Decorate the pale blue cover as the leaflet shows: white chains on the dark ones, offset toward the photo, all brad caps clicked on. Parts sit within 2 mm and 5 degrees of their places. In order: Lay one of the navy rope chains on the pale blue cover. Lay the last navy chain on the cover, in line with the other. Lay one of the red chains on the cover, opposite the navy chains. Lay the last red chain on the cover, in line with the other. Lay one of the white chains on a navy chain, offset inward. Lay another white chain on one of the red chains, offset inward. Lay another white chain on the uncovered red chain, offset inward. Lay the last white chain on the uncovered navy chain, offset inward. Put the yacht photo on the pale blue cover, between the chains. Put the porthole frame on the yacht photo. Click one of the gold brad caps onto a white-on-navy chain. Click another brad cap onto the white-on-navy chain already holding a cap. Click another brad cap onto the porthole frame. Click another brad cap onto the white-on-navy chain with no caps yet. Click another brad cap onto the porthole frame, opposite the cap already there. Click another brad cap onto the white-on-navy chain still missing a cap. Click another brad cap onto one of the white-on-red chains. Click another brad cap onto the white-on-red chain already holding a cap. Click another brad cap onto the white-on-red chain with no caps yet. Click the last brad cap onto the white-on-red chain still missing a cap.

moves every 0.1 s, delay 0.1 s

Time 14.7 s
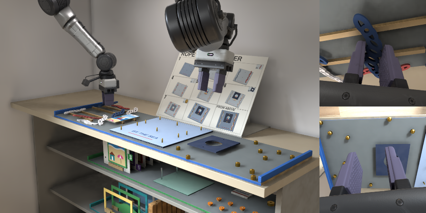C513 R532552526484597479420500560036e514504458 L444594676501600500461500592023e391486679

L542500455
L543500455500499500500
L543500456
L543500456e531530486
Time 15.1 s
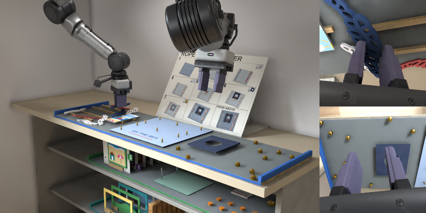C513 R532552526484597479420500560036e514504458 L460593658500600500461500592023e398496675

L543500455e534529485
L543500456
L541501456
L537502460
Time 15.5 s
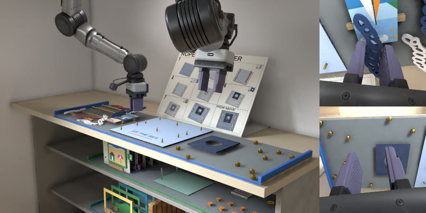C513 R532552526484597479420500560036e514504458 L477593640500600500460500592023e411508668

L527504471
L516506483
L506505493
hold
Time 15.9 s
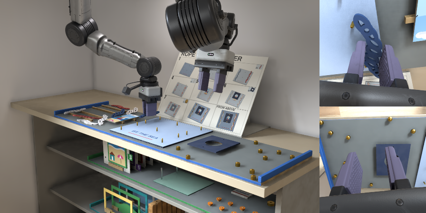C513 R532552526484597479420500560036e514504458 L489595627500600500460500592023e421516661

hold
hold
L501500500500500501500
L502501498
L503501497
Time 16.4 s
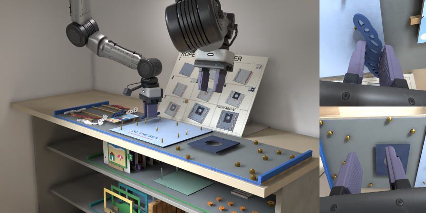C513 R532552526484597479420500560036e514504458 L489595627500600500460500592023e423517660

L503501496
L503501497
L504501496
L503502497
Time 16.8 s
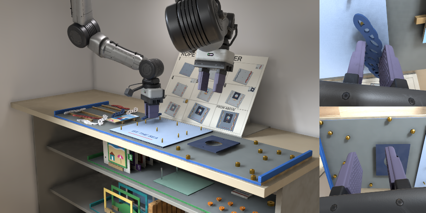C513 R532552526484597479420500560036e514504458 L490596625499600500460500592023e424518659

L502503497
L501504499
L501505500
L500506501
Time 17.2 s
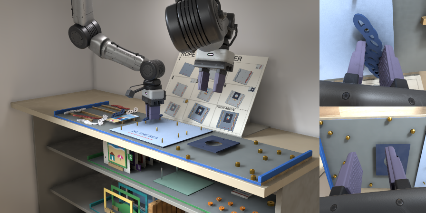C513 R532552526484597479420500560036e514504458 L491597624499600500460500592023e425518658

L500506500
L500505500
L500504500
L500503500
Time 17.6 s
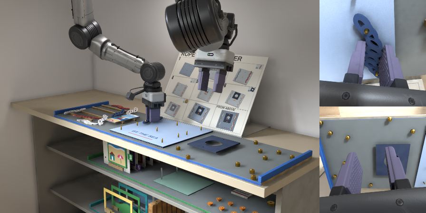C513 R532552526484597479420500560036e514504458 L491599624499600500460500592023e425519657

hold
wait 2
L500500500500500500510
Le502498502
hold
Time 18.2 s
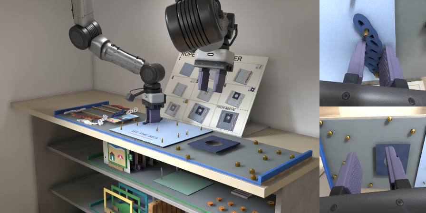C513 R532552526484597479420500560036e514504458 L491600624499600500460500592023e425519657

hold
hold
hold
hold
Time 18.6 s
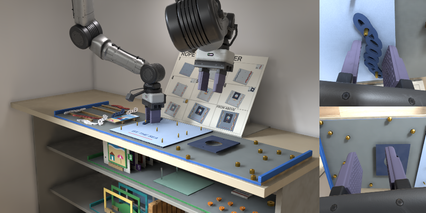C513 R532552526484597479420500560036e514504458 L491600624499600500460500592033e426519657

hold
L500494500
L498488501501499500500
L492483505502497500500
L481482510503495501500
L465485518505491503500
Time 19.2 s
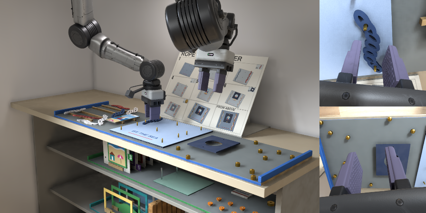C513 R532552526484597479420500560036e514504458 L490596625500600502459498591033e424518659

L452490525507488504500
L444494529508486505500e460481513
L443494530509485505500
L445494529509485506500
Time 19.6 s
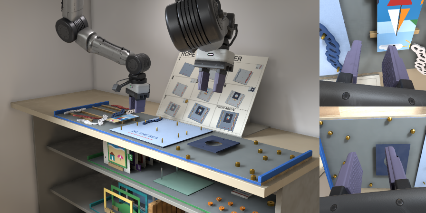C513 R532552526484597479420500560036e514504458 L473591634494599510445489583033e409511663

L448494526507487506500
L462496519505491504500
L478497513503494503500
L491499504
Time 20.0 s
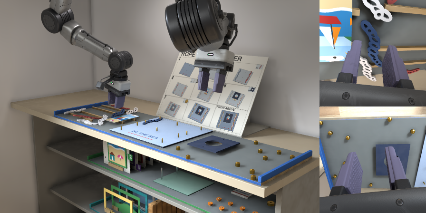C513 R532552526484597479420500560036e514504458 L452589645484597518433476570033e395503667

hold
L500500500501500500500
hold
hold
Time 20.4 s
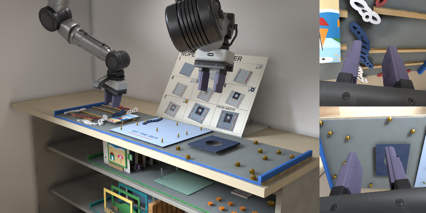C513 R532552526484597479420500560036e514504458 L450588646483597519431474568033e394502667

L502503502
L505506505499501500500
L510511510
L513514514499501499500
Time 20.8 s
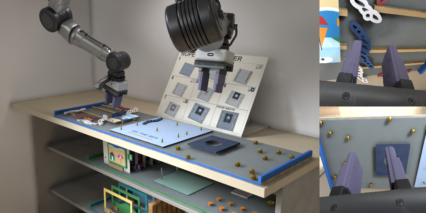C513 R532552526484597479420500560036e514504458 L451590647483597519432474568033e395503667

L511515511499501499500
L507514507e510504501
L503513503
L501512501
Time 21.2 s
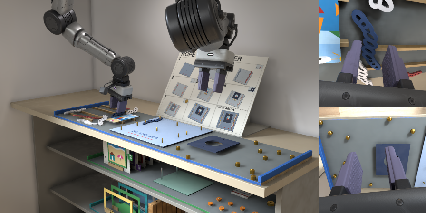C513 R532552526484597479420500560036e514504458 L455596651484597518432476570033e399505667

L499510499
L500507499
hold
hold
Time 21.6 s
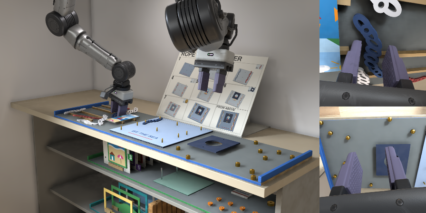C513 R532552526484597479420500560036e514504458 L456600652484597518432476569033e401507666

hold
L499500500500501500467
hold
L500500500500500500500
hold
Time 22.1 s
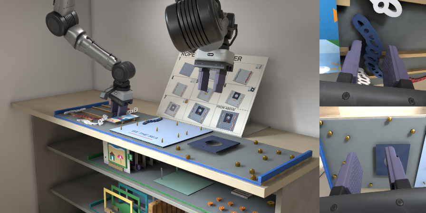C513 R532552526484597479420500560036e514504458 L456600652484597518433476570029e401507666

hold
hold
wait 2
L500494500
L500488498
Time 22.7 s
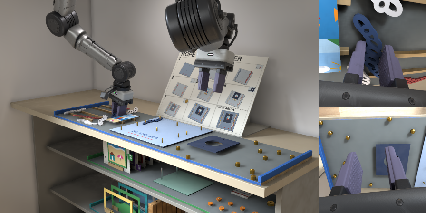C513 R532552526484597479420500560036e514504458 L456600652484597518433476570023e401507666

L503484490499502499500
L507484478497505498500
L513490460495509497500
L517496447494512496500
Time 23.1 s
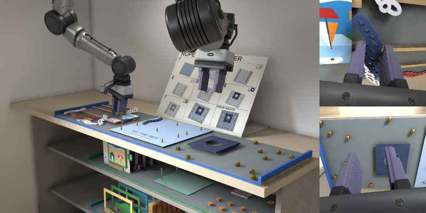C513 R532552526484597479420500560036e514504458 L457593646487598516435479573023e399505666

L520500438493513495500e514519483
L520501438492514495500e516519482
L520501440492514495500e517519480
L518501443493512496500e517519479
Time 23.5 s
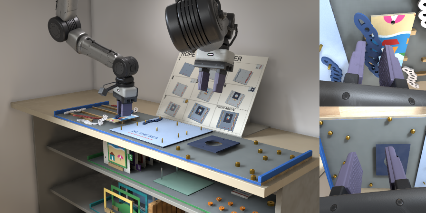C513 R532552526484597479420500560036e514504458 L465593621495600508450491586023e404512660

L513504458494509497500
L507506475496506498500
L502504491
L501502497
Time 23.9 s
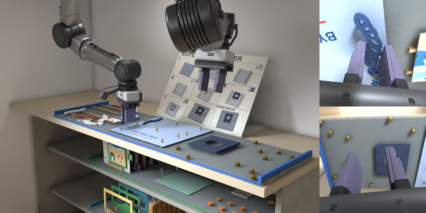C513 R532552526484597479420500560036e514504458 L469595606500600501460499592023e410518653

hold
hold
hold
L500500499
L501501497
